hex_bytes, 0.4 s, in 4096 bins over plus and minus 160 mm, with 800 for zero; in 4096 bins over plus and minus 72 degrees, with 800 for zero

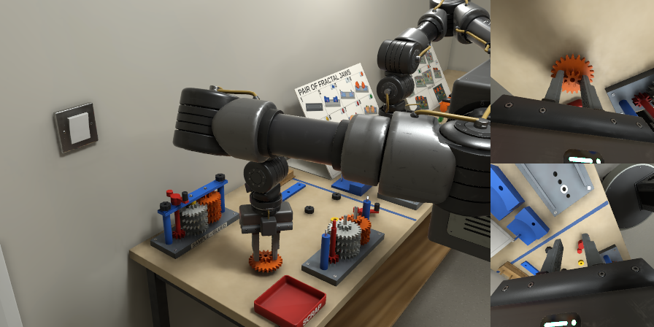R 368 555 1171, 0 100 0, 50 0 -86, 35. L 35 650 904, -1 100 0, 99 1 13, 30. Base. Camera 1487, -1 42 91, 100 2 0

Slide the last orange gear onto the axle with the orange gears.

800800800800800800AEE84B96841B7F4803889FF8800800800
